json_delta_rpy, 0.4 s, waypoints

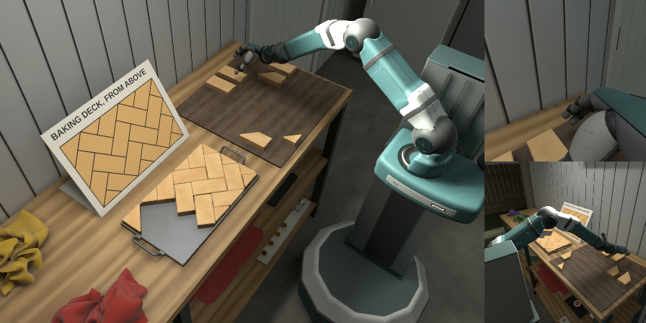R -34 -773 80, 41 -55 -73, -77 -64 5, 79, tips 15 0 125, 22 93 126, 4 94 126. Base. Camera 1065 88 1114, -52 -39 -76, -62 78 3

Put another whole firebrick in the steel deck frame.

{"arm": {"position": {"x": 5.7, "y": -9.3, "z": -46.0}, "rotation": {"roll": 0.7, "pitch": 0.5, "yaw": 0.8}, "thumb": {"thumb_x": 0.1, "thumb_y": 0.1, "thumb_z": 0.0}, "index": {"index_x": 0.0, "index_y": 0.2, "index_z": 0.0}, "middle": {"middle_x": 0.0, "middle_y": 0.2, "middle_z": 0.0}}, "base": {"forward": -0.1, "left": 0.0, "turn_left": 0.0}}
